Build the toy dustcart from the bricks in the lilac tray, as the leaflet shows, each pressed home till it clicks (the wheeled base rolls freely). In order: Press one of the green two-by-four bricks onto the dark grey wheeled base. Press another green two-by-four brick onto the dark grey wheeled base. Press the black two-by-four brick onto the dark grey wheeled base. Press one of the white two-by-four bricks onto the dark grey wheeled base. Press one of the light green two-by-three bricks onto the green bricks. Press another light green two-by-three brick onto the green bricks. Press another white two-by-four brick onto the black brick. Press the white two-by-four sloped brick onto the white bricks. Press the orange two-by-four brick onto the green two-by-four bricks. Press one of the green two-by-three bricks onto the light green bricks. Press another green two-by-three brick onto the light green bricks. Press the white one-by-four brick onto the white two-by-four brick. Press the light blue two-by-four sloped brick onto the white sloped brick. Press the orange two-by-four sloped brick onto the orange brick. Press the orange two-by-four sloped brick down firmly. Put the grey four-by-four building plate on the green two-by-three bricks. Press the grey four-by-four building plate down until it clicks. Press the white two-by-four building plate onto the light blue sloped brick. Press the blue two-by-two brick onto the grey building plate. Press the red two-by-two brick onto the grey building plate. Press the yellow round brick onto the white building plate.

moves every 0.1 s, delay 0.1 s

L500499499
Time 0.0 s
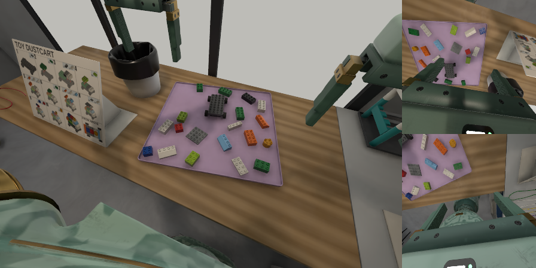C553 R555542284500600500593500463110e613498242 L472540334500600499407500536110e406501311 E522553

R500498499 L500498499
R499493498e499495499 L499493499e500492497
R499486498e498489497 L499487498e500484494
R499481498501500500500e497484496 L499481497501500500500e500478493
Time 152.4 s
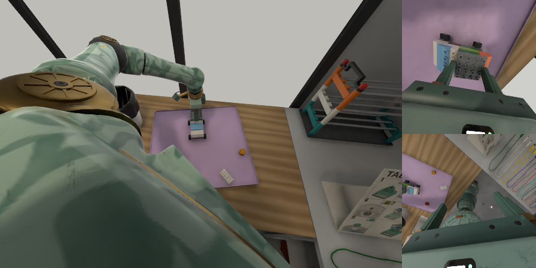C556 R585542269500600499569500427110e609497201 L491645377500600499490501600060e436553350 E547556

hold
L500498500
hold
hold
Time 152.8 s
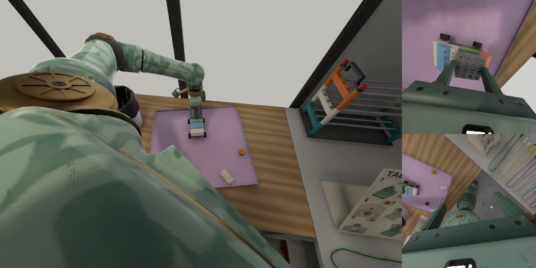C556 R585542269500600499569500427110e609497201 L491642377500600498490502600060e435552350 E547556

hold
L500495500
L500493500501500500500
L499499500505500500500
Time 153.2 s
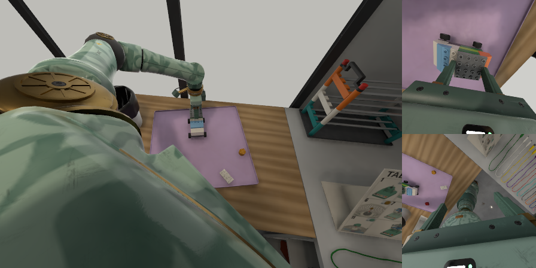C556 R585542269500600499569500427110e609497201 L491641377500600498490502600060e435552350 E547556

L500507499507500501500
L500509499
L500507499500500500500
L499505500493500499500
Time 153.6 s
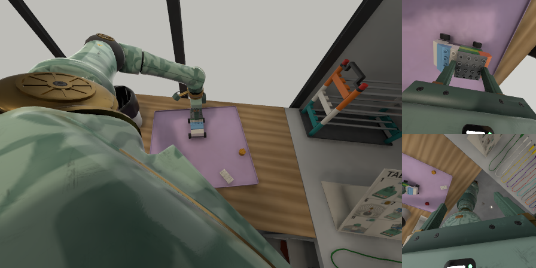C556 R585542269500600499569500427110e609497201 L491643377499600505490495599060e435553350 E547556

L500503499488500498500
L500501500491500499500e507500502
hold
L500498500503500500500
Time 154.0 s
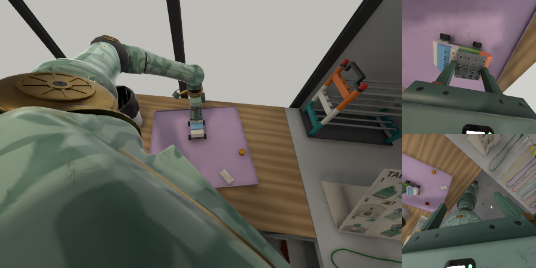C556 R585542269500600499569500427110e609497201 L491645377500600493490507599060e437554350 E547556

L500496499506500500500
L500488499
L500482500499500500500
L500487500
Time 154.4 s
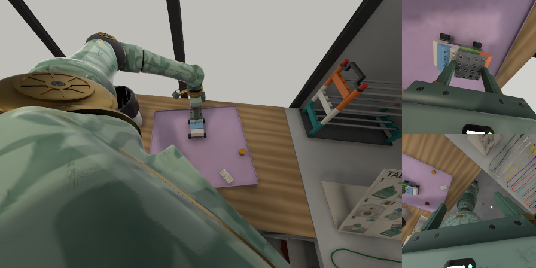C556 R585542269500600499569500427110e610497201 L491642377500600498490502600060e436552350 E547556

hold
hold
hold
L500495500
L500492501501500500500
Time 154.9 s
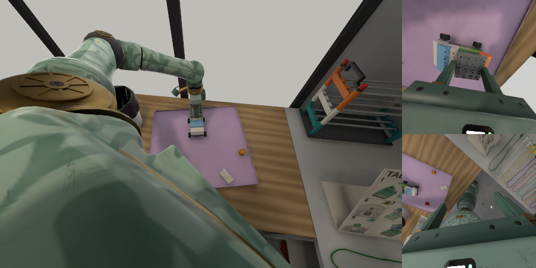C556 R585542269500600499569500427110e609497201 L491640377500600497490503599060e435551350 E547556

L500499501504500500500
L500508499506500500500
L500509499505500500500
L500506499501500500500
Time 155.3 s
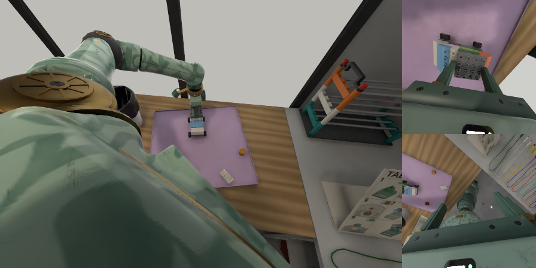C556 R585542269500600499569500427110e609497201 L491641377500600503490497599060e434551350 E547556

L499504499493500500500
L500503499487500499500
L500501500491500499500
hold
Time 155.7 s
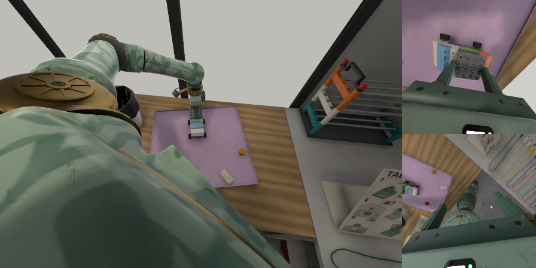C556 R585542269500600499569500427110e609497201 L491643377501600492490508599060e436553350 E547556

L499498500503500500500
L500496499506500500500
L500489500
L500483500499500500500
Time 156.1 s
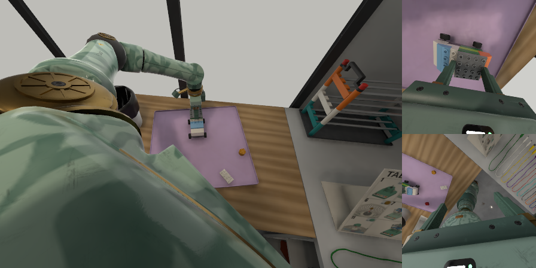C556 R585542269500600499569500427110e610497201 L491642377501600497490503599060e436552350 E547556

L500487500
L500494500
hold
hold
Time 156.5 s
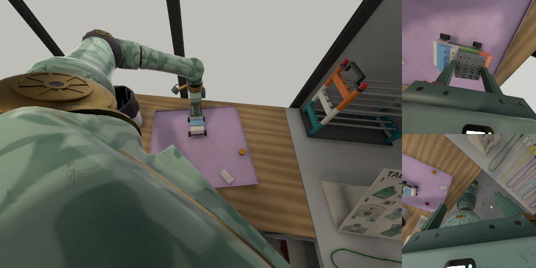C556 R585542269500600499569500427110e609497201 L491638377501600496490505599060e434551350 E547556

L500495500
L499493501501500500500
L499499501504500500500
L500507499506500501500
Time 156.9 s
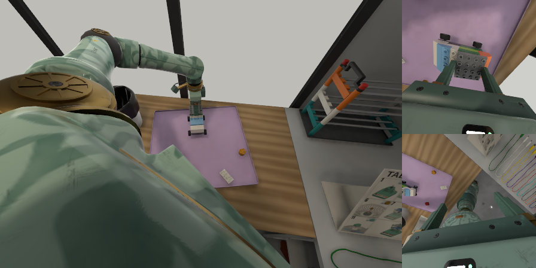C556 R585542269500600499569500427110e609497201 L491637378501600497490503599060e434550350 E547556

L500509498505500501500
L500507499501500500500
L499505499493500499500
L500503499487500499500
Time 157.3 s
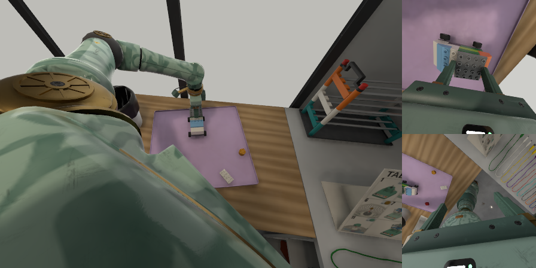C556 R585542269500600499569500427110e609497201 L491640378500600501490499600060e434551350 E547556

L501501500491500499500
L501499500
L500498499503500500500
L499496499506500500500
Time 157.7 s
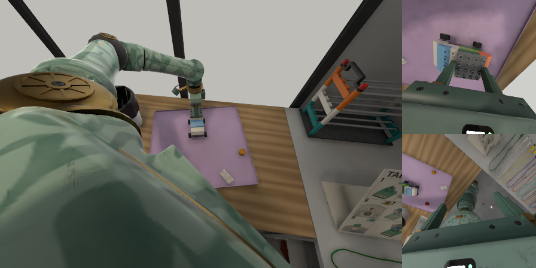C556 R585542269500600499569500427110e609497201 L491641377501600491490509599060e436553350 E547556

L499488500
L500482501499500500500
L500487501
L500495500
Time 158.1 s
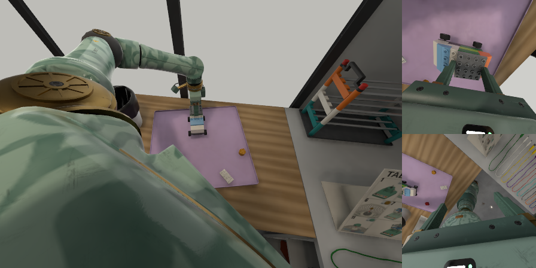C556 R585542269500600499569500427110e610497201 L491636378501600494490506599060e434550350 E547556

hold
hold
L499495500502500500500
L499492501505500500500
L500498500505500500500
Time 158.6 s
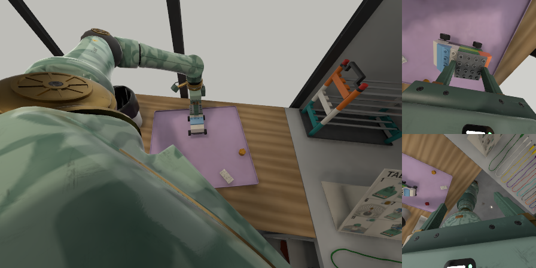C556 R585542269500600499569500427110e609497201 L491636378501600496490504599060e434550350 E547556

L500507499503500500500e502499501
L500509499
L500506500
L499504499495500500500
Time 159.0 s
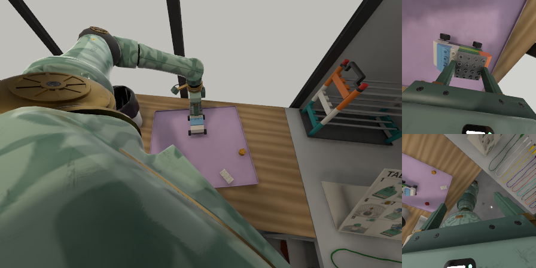C556 R585542269500600499569500427110e609497201 L491637378501600501490499600060e433549350 E547556

L500502499491500500500
hold
hold
L499498500503500500500
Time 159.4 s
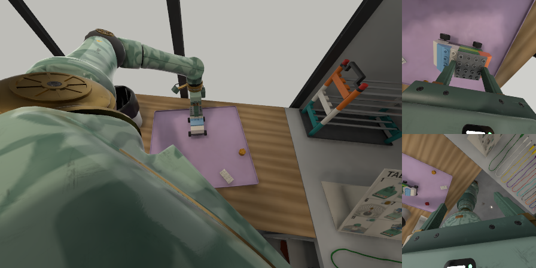C556 R585542269500600499569500427110e609497201 L491639378501600493490507599060e436550350 E547556

L499496499506500500500
L499489499
L500483500499500500500
L500486501
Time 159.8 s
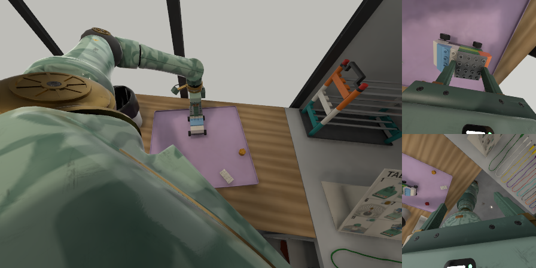C556 R585542269500600499569500427110e609497201 L491637378501600499490501600060e434549350 E547556

hold
hold
L500499499
L500500499
L500503499501500500500
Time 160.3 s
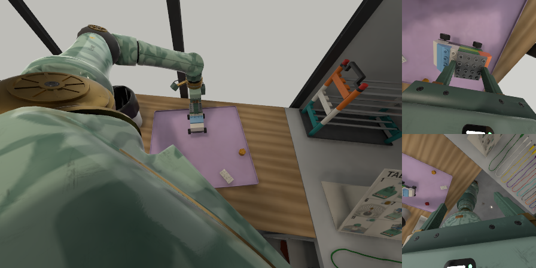C556 R585542269500600499569500427110e609497201 L491634378501600497490503599060e433548350 E547556

L500507499502500500500
L500511498502500500500
L500514498502500501500
L500514498502500501500
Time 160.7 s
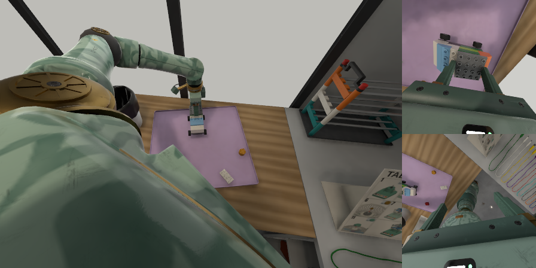C556 R585542269500600499569500427110e609497201 L491638378500600499490501600060e434549350 E547556

L500514498502500500500
L500511499
L499508500
L499505499
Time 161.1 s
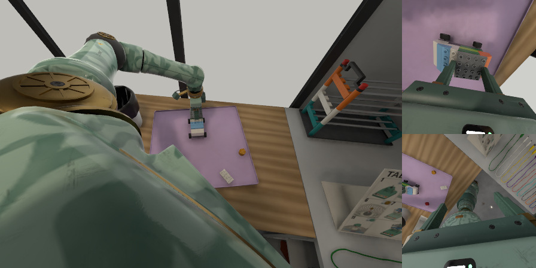C556 R585542269500600499569500427110e609497201 L491644378500600502490498599060e435552350 E547556

L500503499
hold
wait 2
L500500500
hold
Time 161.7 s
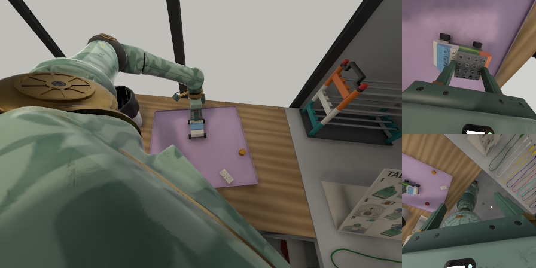C556 R585542269500600499569500427110e609497201 L491645377500600502490498599060e436553350 E547556

L500500499
hold
hold
hold
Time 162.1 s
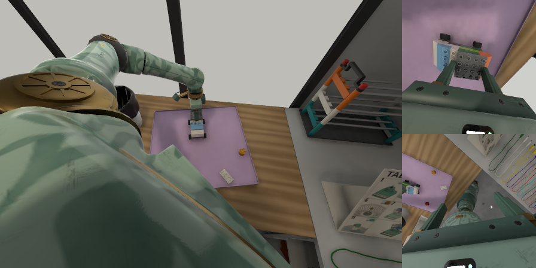C556 R585542269500600499569500427110e609497201 L491645377500600501490499599060e436553350 E547556

L500501500501500500510
L500500500
hold
L499499500
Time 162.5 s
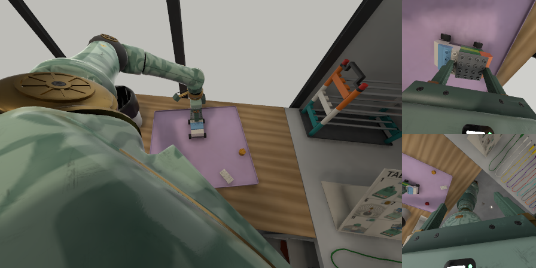C556 R585542269500600499569500427110e609497201 L491646377500600502490498599070e436553350 E547556

hold
L500497500
L500496500
L500493500499500500500
